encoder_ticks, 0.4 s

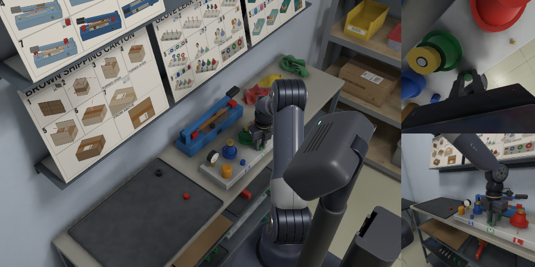R joints 48 48 82 0 49 -23, 385 -363 896, 0 0 -100, -42 -91 0, 20. Torso joints 540. Base. Camera -157 665 2114, 45 -54 -71, -77 -64 0
2595,2596,2985,2046,2611,1785,20,540,0,0,2048

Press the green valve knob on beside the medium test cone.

2595,2593,2985,2046,2615,1785,33,541,0,0,2048
